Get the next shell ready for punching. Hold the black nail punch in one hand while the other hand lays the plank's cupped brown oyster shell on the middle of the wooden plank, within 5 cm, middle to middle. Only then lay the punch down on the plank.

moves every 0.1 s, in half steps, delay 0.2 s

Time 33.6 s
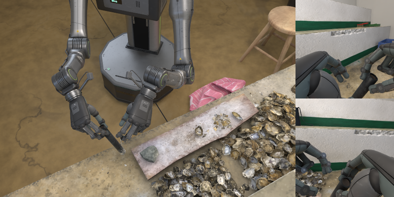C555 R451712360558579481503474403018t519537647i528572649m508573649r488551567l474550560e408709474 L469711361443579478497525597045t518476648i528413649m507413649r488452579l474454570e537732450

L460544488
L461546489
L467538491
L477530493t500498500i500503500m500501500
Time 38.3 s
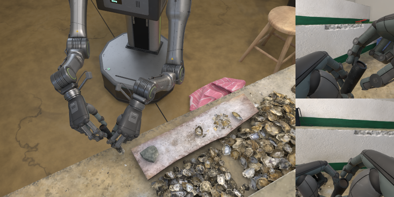C555 R450710361558579481503474403044t518525648i528587649m508587649r488548576l474547570e407709474 L458725357443579478497525597019t518467648i528431649m508429648r488449567l474451560e526737455

R436412524500498500500 L558522522504496463500
R449428520 L576530527507494451500
R466448514 L587536529508492443500
R482474508 L593540532511492437500
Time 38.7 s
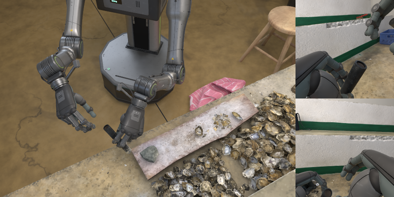C555 R439696364558579480503474403046t518524648i528588649m508588649r488548578l475547571e399706472 L464728359455586477498525597019t518467648i528431649m508429648r488449567l474451560e527738456

L595542532511492437500
L595544532511492435500
L597546533509492435500
L595548532509492435500
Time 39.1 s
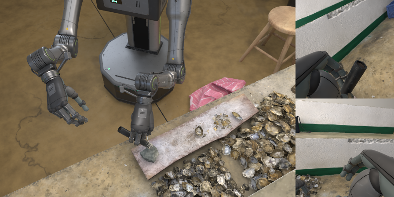C555 R435690366558579481503474403046t518524648i528588649m508588649r488548578l475547571e395703471 L482736364488597481502519598019t518467648i528431649m508429648r488449567l474451560e527739458

L597548533509492435500
L593552532510492439500
L589556530509492445500
L580564526507494457500
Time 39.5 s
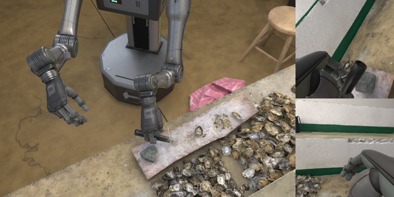C555 R435690366558579481503474403046t518524648i528588649m508588649r488548578l475547571e395703471 L501745370527595487503513599019t518467648i528431649m508429648r488449567l474451560e525743463

L570568524504496469500
L553568519501498481500
L538562513
L520550508500500496500
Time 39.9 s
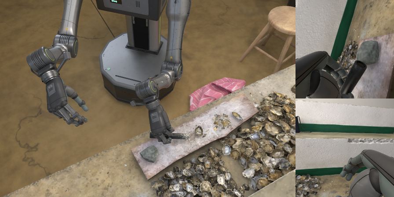C555 R435690366558579481503474403046t518524648i528588649m508588649r488548578l475547571e395703471 L517755375552585493502508600019t518467648i528431649m508429648r488449567l474451560e526749471

L511538505
L505524504
L502512501
R498496504
